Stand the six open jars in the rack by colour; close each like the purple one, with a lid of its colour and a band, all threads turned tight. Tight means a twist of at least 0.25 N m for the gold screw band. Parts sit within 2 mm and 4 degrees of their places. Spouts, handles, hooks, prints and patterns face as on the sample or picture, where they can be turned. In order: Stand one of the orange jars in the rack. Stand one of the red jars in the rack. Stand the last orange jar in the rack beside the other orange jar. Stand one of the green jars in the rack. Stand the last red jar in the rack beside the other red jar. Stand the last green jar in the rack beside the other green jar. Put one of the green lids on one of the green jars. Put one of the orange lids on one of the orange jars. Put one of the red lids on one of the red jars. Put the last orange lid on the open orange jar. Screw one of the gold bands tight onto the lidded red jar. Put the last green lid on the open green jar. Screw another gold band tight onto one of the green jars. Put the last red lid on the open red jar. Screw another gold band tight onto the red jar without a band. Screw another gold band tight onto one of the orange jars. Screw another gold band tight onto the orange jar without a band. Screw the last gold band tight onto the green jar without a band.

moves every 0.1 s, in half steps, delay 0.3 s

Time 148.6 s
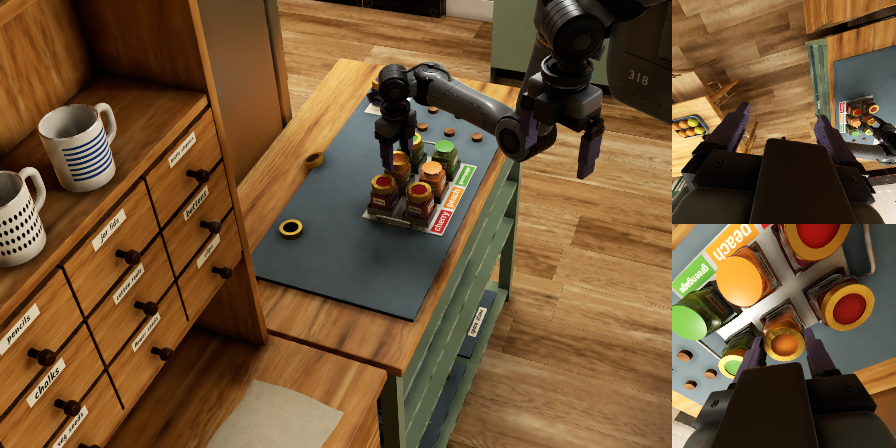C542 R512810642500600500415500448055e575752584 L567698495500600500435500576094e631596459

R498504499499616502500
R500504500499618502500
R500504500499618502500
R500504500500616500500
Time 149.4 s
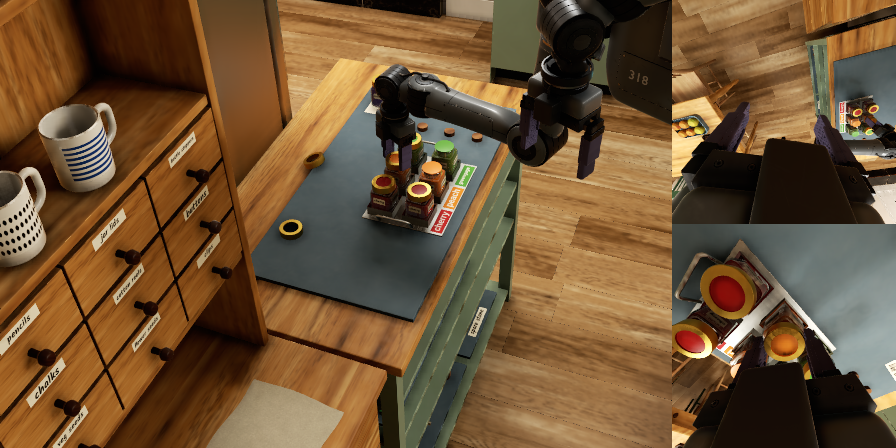C542 R512810642500600500465500594055e580753582 L567698495500600500435500576094e631596459

R500504500500616500500
R500504500500618500500
R500504500500618500500
R502504501500616500500
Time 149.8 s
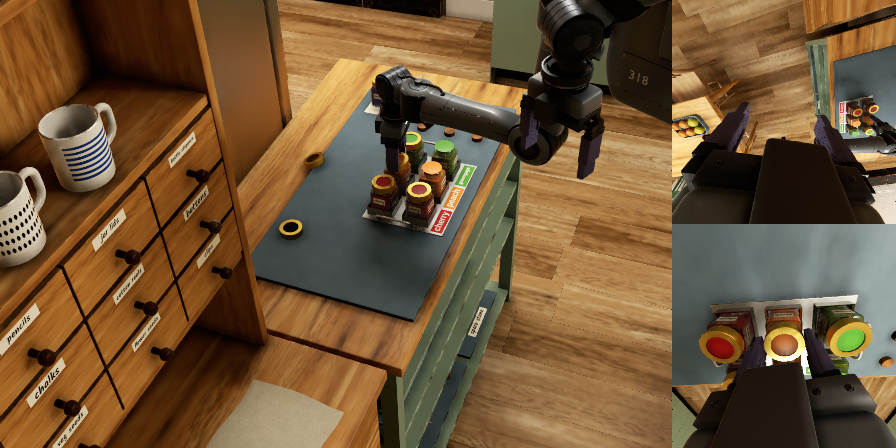C542 R512811642499600500550500586055e580753584 L567698495500600500435500576094e631596459

R502504501500618500500
R500504500500618500500
R501504498500616500500
R501504498500616500500
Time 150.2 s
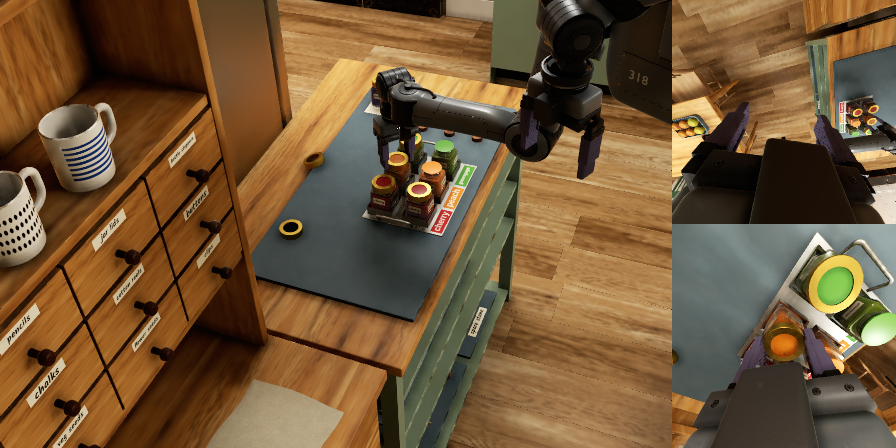C542 R512811642500600501599500515055e578753587 L567698495500600500435500576094e631596459

R501504498500618500500
R501504498499618502500e485496502
R501504498499616502500e495500494
R501504498499616502500e495500494
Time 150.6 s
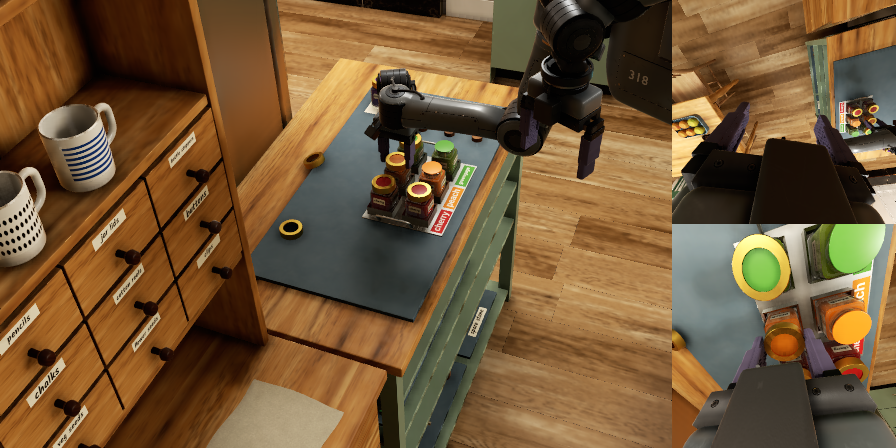C542 R512811642501600501575500434055e573751590 L567698495500600500435500576094e631596459

R501504498500618500500e498500493
R501504498500616500500e498500493
R501504498499616502500e495500494
R501504498499618502500e498500493
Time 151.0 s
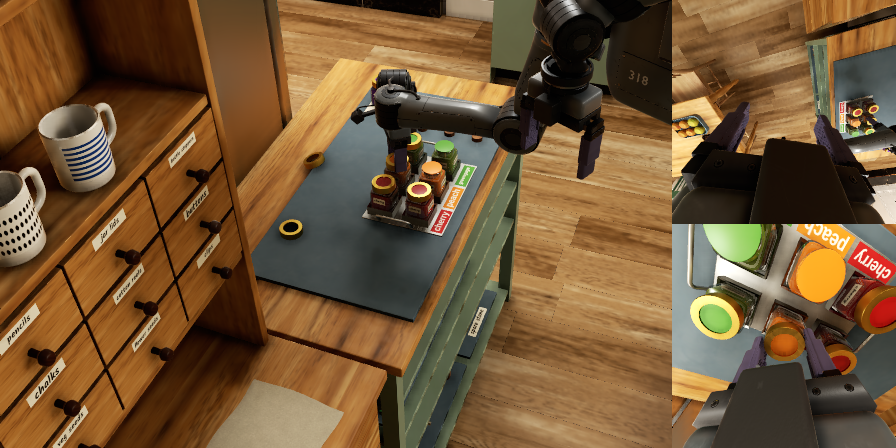C542 R512811642501600500496500400055e573751590 L567698495500600500435500576094e631596459

R501504498500618500500e495500494
R501504498498614499500e490498497
R501504498498604501500
R499504498500592500500e486498498
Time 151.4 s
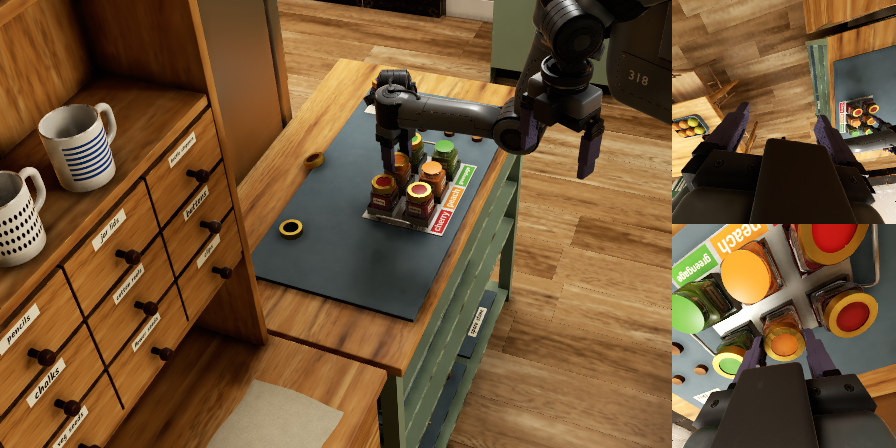C542 R512811642500600500420500439055e573751590 L567698495500600500435500576094e631596459

R499504498500572500500
R500504500499552502500
R498502499499534502500
R499502498
